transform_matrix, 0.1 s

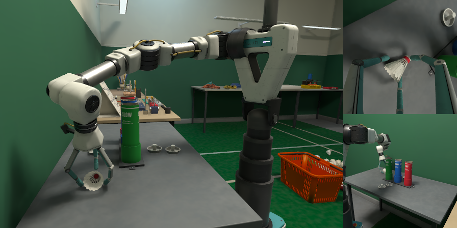R 660 -184 25, -18 -33 -93, -98 0 19, 71, tips 0 -42 200, 36 21 199, -36 21 199. Base. Camera 876 490 374, -61 -77 -20, -79 62 2
matrix: 0.061 -0.982 -0.176 0.660 -0.944 0.001 -0.331 -0.184 0.326 0.187 -0.927 0.025; gripper: 0.071; thumb: 0.000 -0.042 0.200; index: 0.036 0.021 0.199; middle: -0.036 0.021 0.199
base: 0.000 0.000 0.000

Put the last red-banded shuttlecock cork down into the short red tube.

matrix: 0.061 -0.982 -0.176 0.660 -0.944 0.001 -0.331 -0.184 0.326 0.186 -0.927 0.025; gripper: 0.065; thumb: 0.000 -0.036 0.199; index: 0.032 0.018 0.199; middle: -0.032 0.018 0.199
